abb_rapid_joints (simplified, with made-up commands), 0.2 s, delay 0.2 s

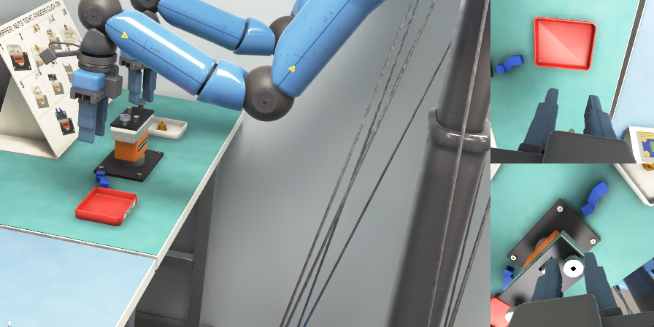R joints -19 26 82 0 -109 53, 559 -53 1002, 0 -1 -100, -57 -82 1, 27. L joints 4 22 93 0 -114 170, 560 249 1026, 3 0 -100, 10 100 1, 32. Torso joints 805. Base. Camera 120 1462 1541, 11 -91 -39, -98 -17 12
T_ROB_R: MoveAbsJ [-18.9,26.2,82.2,-0.3,-108.6,53.3], v10, fine, tool0;
T_ROB_R: g_MoveTo 27.5;
T_ROB_L: MoveAbsJ [3.9,22.3,93.0,-0.1,-113.6,170.5], v10, fine, tool0;
T_ROB_L: g_MoveTo 31.7;
Set_torso [804.8];
Set_base [0.0,0.0,0.0];

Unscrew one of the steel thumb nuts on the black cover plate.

T_ROB_R: MoveAbsJ [-18.6,26.0,82.6,0.1,-108.5,107.2], v10, fine, tool0;
Set_base [0.0,-0.1,0.0];
